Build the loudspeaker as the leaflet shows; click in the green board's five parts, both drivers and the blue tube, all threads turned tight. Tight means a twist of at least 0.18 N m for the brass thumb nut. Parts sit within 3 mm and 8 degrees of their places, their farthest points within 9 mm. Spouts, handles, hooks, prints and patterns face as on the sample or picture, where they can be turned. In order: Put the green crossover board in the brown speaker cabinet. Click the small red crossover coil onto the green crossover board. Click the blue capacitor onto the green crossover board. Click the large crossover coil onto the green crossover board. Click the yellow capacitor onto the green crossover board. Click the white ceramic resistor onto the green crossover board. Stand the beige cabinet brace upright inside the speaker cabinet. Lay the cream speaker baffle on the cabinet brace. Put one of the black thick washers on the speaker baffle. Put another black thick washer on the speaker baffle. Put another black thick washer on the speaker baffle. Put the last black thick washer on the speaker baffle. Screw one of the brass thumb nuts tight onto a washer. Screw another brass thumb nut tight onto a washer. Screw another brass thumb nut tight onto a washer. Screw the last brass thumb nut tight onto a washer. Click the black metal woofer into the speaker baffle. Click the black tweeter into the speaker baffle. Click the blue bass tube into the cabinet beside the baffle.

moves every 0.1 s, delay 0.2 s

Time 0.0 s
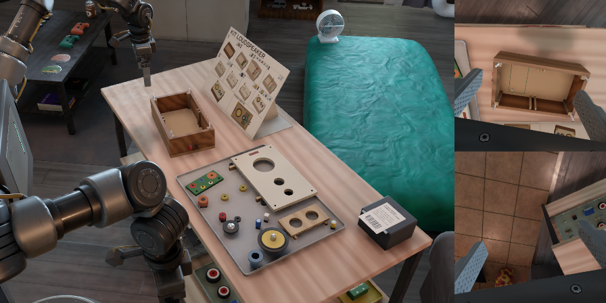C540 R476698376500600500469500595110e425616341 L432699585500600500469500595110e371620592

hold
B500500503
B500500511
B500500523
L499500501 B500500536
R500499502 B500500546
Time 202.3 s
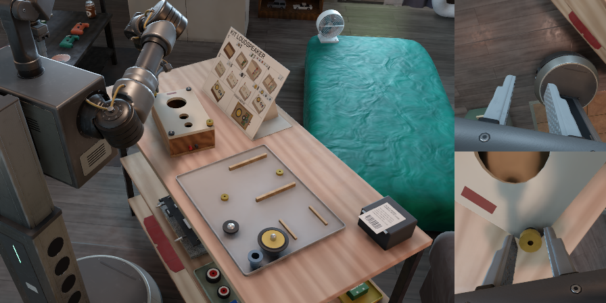C540 R429746630500600500476500403034e455648578 L325712640500600500587500451036e269634619

R500500500500439500500e500500500
R500500500500439500500e499499500
R500500500500438500500e500500500
R500499500500439500500e500500500
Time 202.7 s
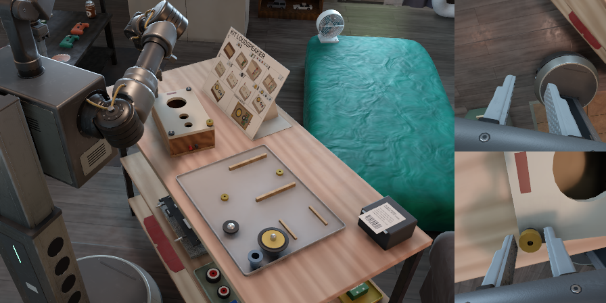C540 R429746630500600500554500416034e455649578 L325712640500600500587500451036e269633619

R500500500500439500500e501500499
R500500500500439500500e501499499
R500500500500438500500e500500500
R500500500500439500500e502500499
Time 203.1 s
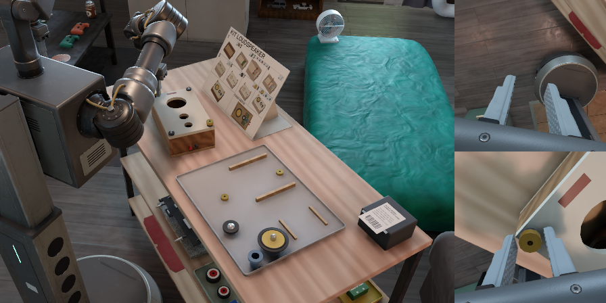C540 R429746630500600500599500483034e455649578 L325712640500600500587500451036e269634619

R500500500500439500500e500500500
R500500499500439500500e500499500
R500499499500439500500e501500500
R500500500500442500500e501501500
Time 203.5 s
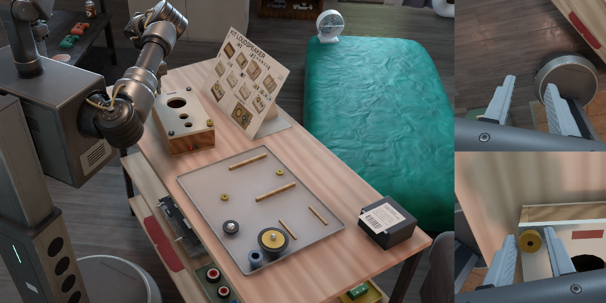C540 R429746630500600500585500553034e455649578 L325712640500600500587500451036e269634619

R501500500500454500500e501501500
R500500500500469500500
R500500500500484500500
hold
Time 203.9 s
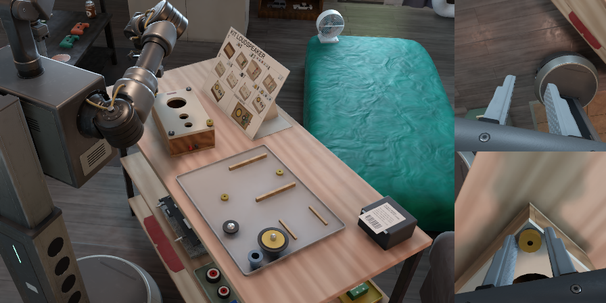C540 R429746630500600500522500598034e455649578 L325712640500600500587500451036e269634619

hold
R500499500500501500492
hold
R500500499500500500492
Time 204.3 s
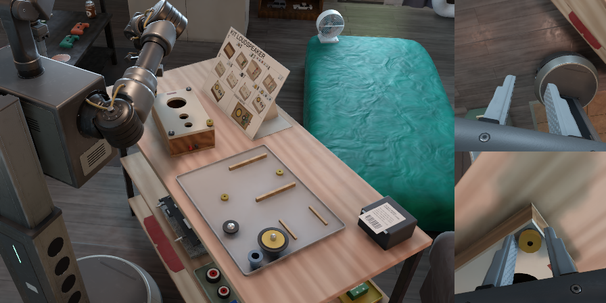C540 R429746630500600500501500600034e455648578 L325712640500600500587500451036e269634619

R500500499500500500492
hold
R501500500500500500492
hold
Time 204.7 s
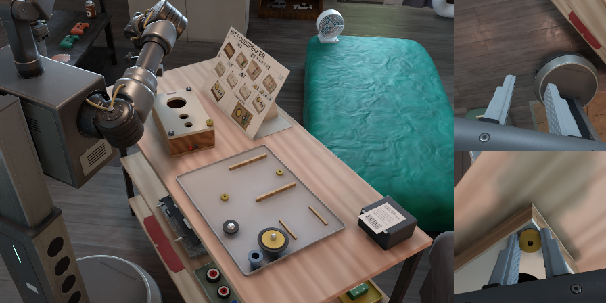C540 R429746630500600500502500600025e455648578 L325712640500600500587500451036e269633619

hold
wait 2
R500500500500523500500
R500500500500546500500
R500500500500560501500
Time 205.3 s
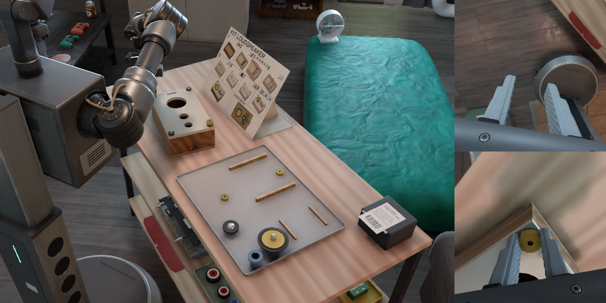C540 R429746630500600500503499600024e455648578 L325712640500600500587500451036e269634619

R500500500500561501500
R500500500500561501500
R500500500500562500500
R500500500500562500500e505509500
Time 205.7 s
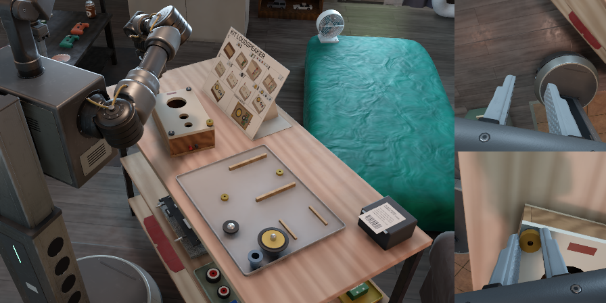C540 R429746630500600500572500569024e458653579 L325712640500600500587500451036e269634619

R500500500500561501500e502506501
R500500500500561500500e500501500
R500500500500561500500e501499499
R500500500500562500500e501499499
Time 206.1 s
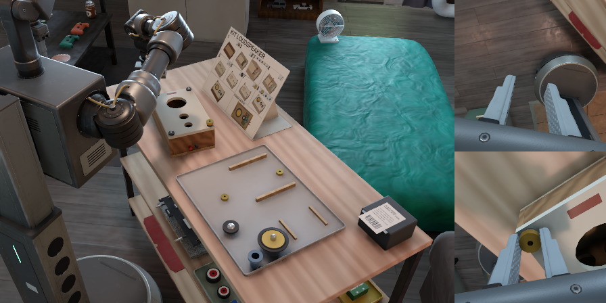C540 R429746630500600500600500504024e459657579 L325712640500600500587500451036e269633619

R500500500500562500500e502500499
R500500500501561500500e501498499
R500500500501562500500e501501500
R500500500501562500500e501501500
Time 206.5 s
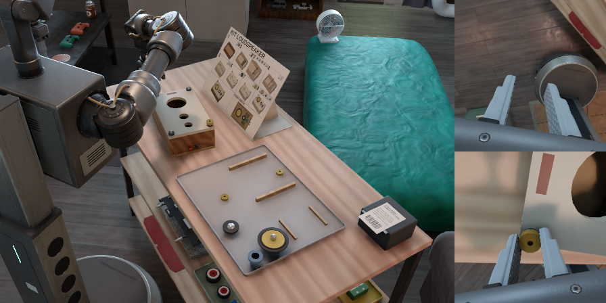C540 R429746630500600500563500422024e459657579 L325712640500600500587500451036e269633619

R500500500500562500500e501502500
R500500500501561500500e500499500
R500500500501562500500e502499499
R500500500501561500500e502499499
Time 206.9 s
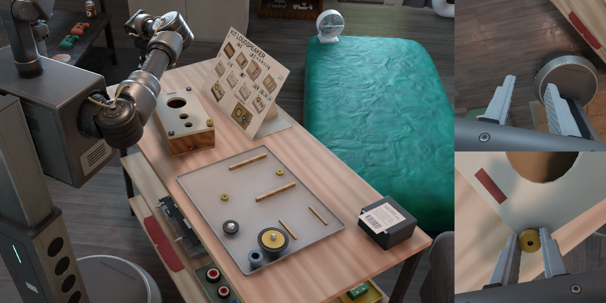C540 R429746630500600500485500401024e459657579 L325712640500600500587500451036e269634619

R500500500500559500500e500500500
R500500500500546500500e500500500
R500500500500533500500e499498500
R500500500500528500500
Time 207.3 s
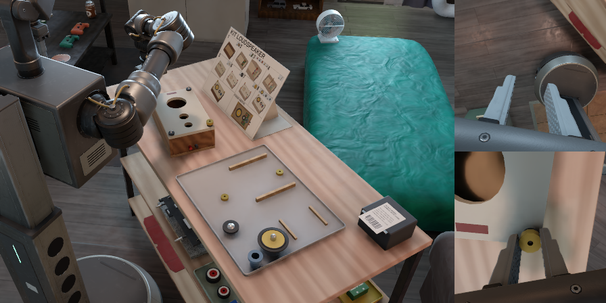C540 R429746630500600500419500441024e459657579 L325712640500600500587500451036e269634619

R500500500500529500500
R500500500500531500500e500500500
R500500500500530500500
R500500500500520500500
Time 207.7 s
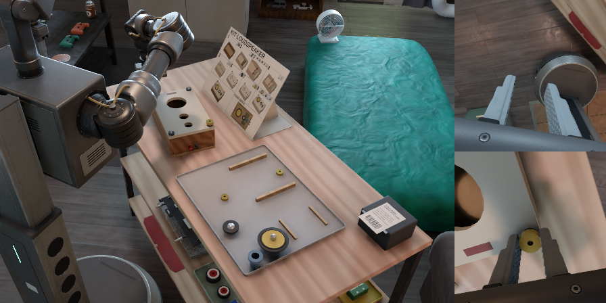C540 R429746630500600500404500472024e459658579 L325712640500600500587500451036e269633619

hold
R500500500500503500500
hold
hold
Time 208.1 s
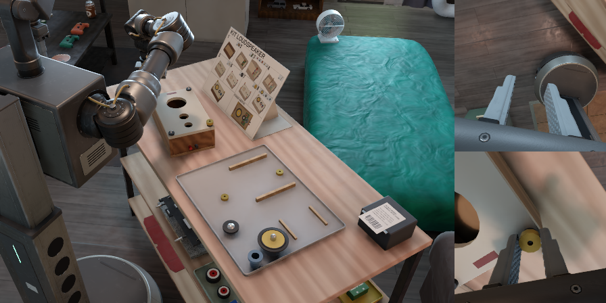C540 R429746630500600500400500498024e459658579 L325712640500600500587500451036e269633619

R500500500500501500510
hold
hold
hold
R501494499500500500505
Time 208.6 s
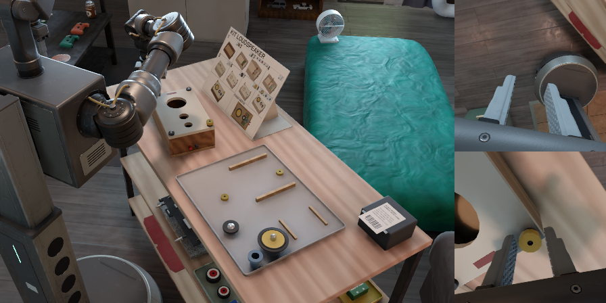C540 R429746630500600500400500499034e459658579 L325712640500600500587500451036e269633619

R502483499e501486496
R512477492500493500500e512478490
R527478479500483500500e531475481
R543485467500474500500e547478473
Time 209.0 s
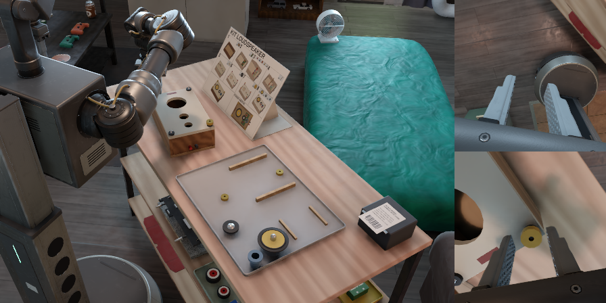C540 R430742630500600500400500499039e460656579 L325712640500600500587500451036e269633619

R553493461500469500500e554482467
R556498459500466500500e554486463
R556500458499466500500e550488461
R554500459499466500500e545489459
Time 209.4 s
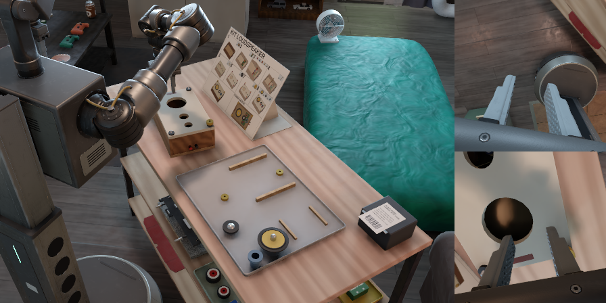C540 R447737617500600500407500464039e475647570 L325712640500600500587500451036e269634619

R555500459499466500500e542490457
R556500458500465500500e540492454
R557500458500466500500e537493452
R555502459500466500500e534499453
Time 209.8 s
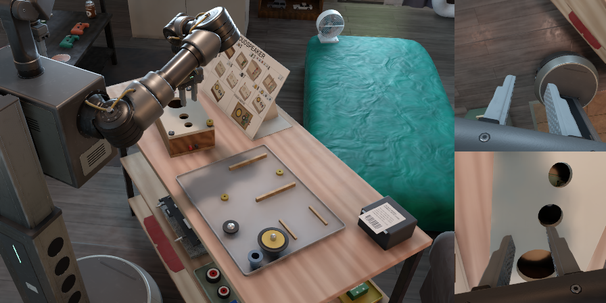C540 R469737602500600500433500426039e494643555 L325712640500600500587500451036e269634619

R555505459499466500500e534508452
R554510460499466499500e531513454
R554514460500466499500e530520453
R553519461500467500500e526521455
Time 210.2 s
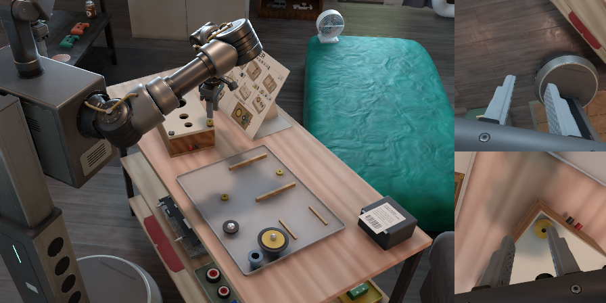C540 R491738586500600500472500404039e509643536 L325712640500600500587500451036e269634619

R553523460500468500500e523525456
R552525462500468499500e519526459
R551525462500468499500e515524462
R551526462500468499500e513526462
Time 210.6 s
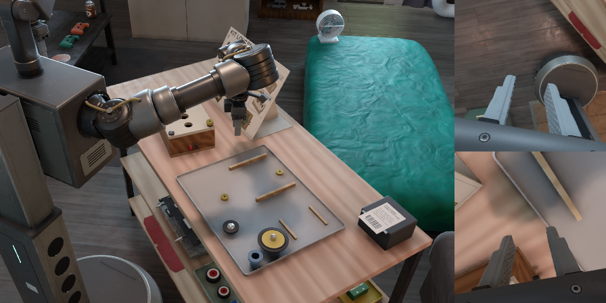C540 R512746572499600500516501401039e520651518 L325712640500600500587500451036e269634619

R551525462500468500500e510524465
R550526463500469499500e508526469
R547527465500470499500e505522476
R538526471500476499500e504523481
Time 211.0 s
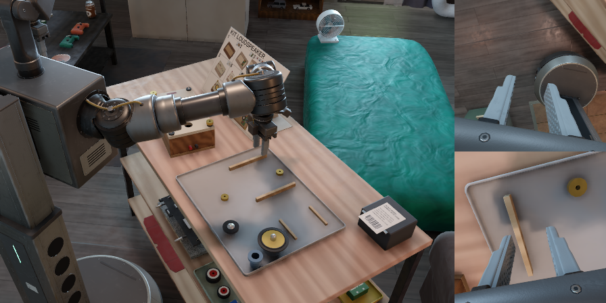C540 R532756557499600500555500417039e526661503 L325712640500600500587500451036e269634619

R526523481500483500500e502517491
R513516491500491500500e501510497
R505508497500496499500e500505500
hold
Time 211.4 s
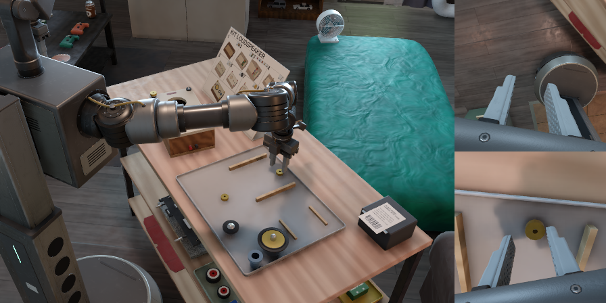C540 R546766548499600500577500436039e527669496 L325712640500600500587500451036e269633619

hold
hold
R500504500
R500509500
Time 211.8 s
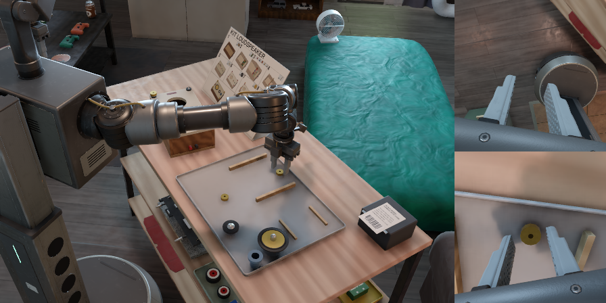C540 R546767547500600500578500437039e527670496 L325712640500600500587500451036e269634619

R500510500
R500508500
R500505500
hold
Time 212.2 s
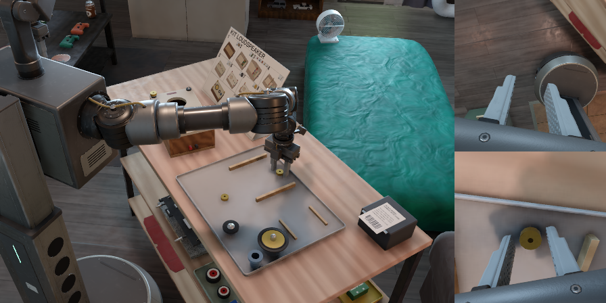C540 R546770547500600500578500437039e527672496 L325712640500600500587500451036e269634619

hold
R500499500500500500492
hold
hold
R500500500500500500492
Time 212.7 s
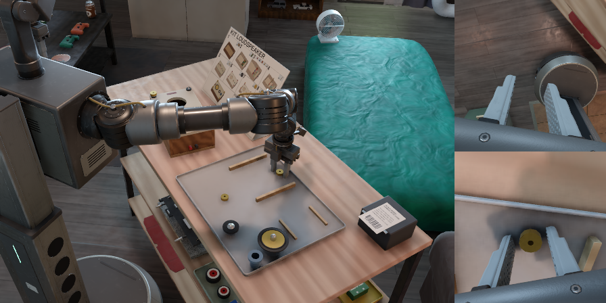C540 R546771547500600500578500437039e527672497 L325712640500600500587500451036e269634619

hold
R500500500500500500492
hold
R500500500500500500492
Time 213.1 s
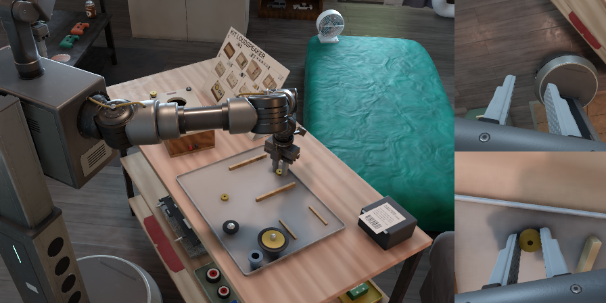C540 R546770547500600500578500437025e527672497 L325712640500600500587500451036e269634619

R500499500
R500493500
R500486500
R500482500
R499483499
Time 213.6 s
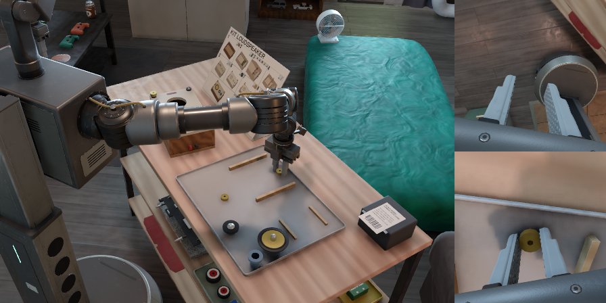C540 R546769547500600500578500437024e527672496 L325712640500600500587500451036e269634619

R500489500
hold
hold
R500500500
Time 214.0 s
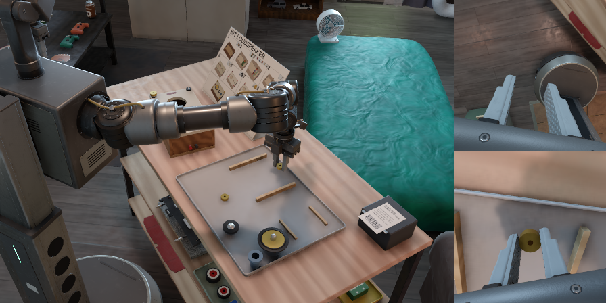C540 R546764547500600500578500437024e527669495 L325712640500600500587500451036e269634619

hold
R496498504500497500500
R489495513500491500500
R479492525500482500500
R468488538500473500500
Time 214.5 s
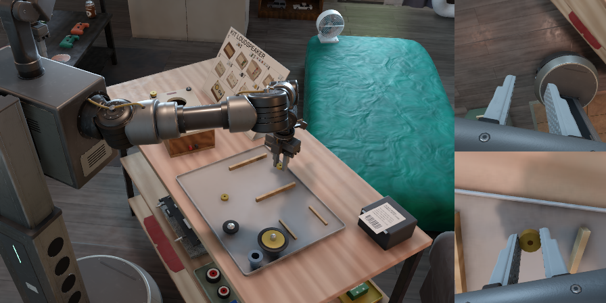C540 R546763548500600500579500438024e527669495 L325712640500600500587500451036e269634619

R461485547500466500500
R457483551500463500500
R456484552500462501500
R456484551500463501500
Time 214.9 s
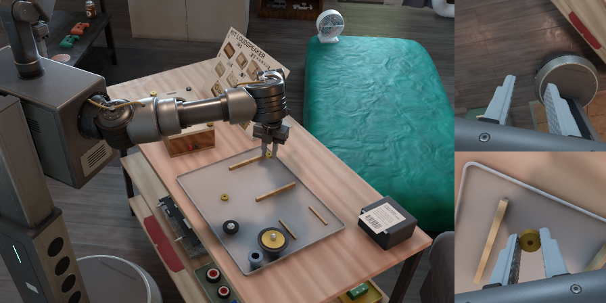C540 R535759560501600500594500466024e526666505 L325712640500600500587500451036e269634619

R456484552500463500500
R456483551500462500500
R456483552500462500500
R456483552500463500500
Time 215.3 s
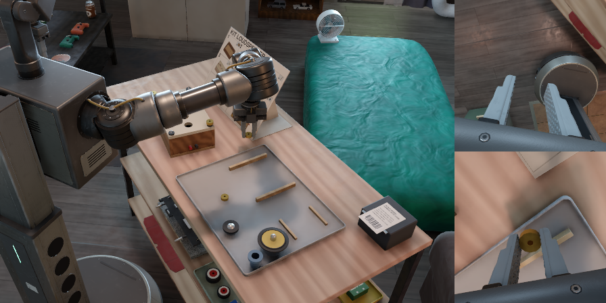C540 R520754578500600500599500510024e520661524 L325712640500600500587500451036e269634619

R456484552500463500500
R456484552500462500500e461484550
R456484552500462500500e457484548
R456483552501462500500e453486546
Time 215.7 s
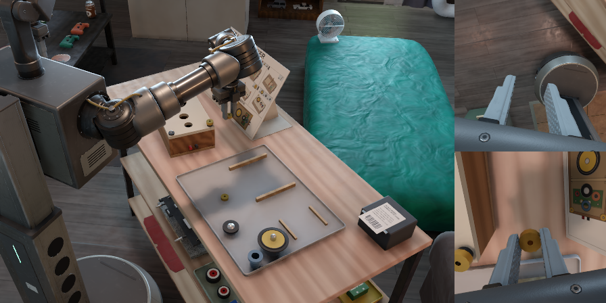C540 R502748597500600500582500557024e508656543 L325712640500600500587500451036e269634619

R457484551501463500500
R457483552500462500500
R457483551500463500500
R458485549500464500500
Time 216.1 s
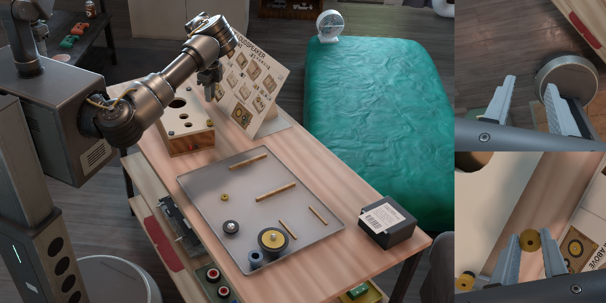C540 R482741620500600500538500593024e490650561 L325712640500600500587500451036e269634619

R464487542501470500500
R474490531501477500500
R486494518501486500500
hold
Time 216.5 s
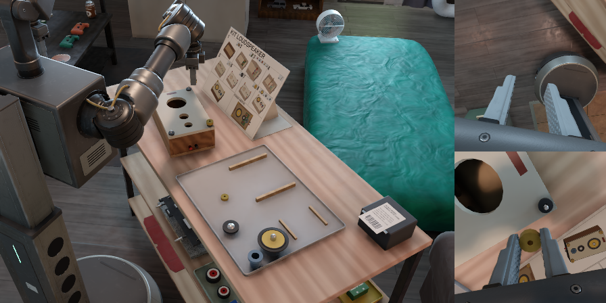C540 R466735638500600500491500600024e465650575 L325712640500600500587500451036e269633619

R499500502
R501500500
hold
R500501499
